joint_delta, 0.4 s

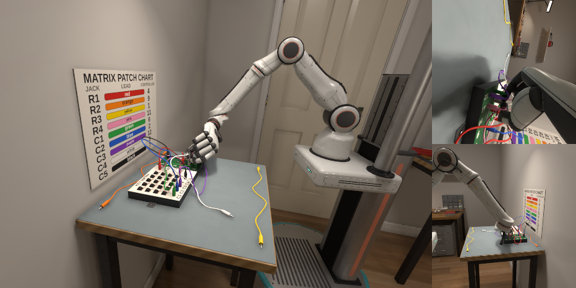R joints 11 41 103 -77 -80 -8, 696 117 62, 73 44 -51, -51 86 1, 0, tips 22 55 157, 27 76 159, 10 62 91, -14 58 82, -31 58 74. Torso joints 516. Base. Camera 587 861 413, 0 -94 -34, -100 -3 9

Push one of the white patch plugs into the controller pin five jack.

R502464510486499528548t500463519i494538519m499499514r500499508l500499507 B500500500
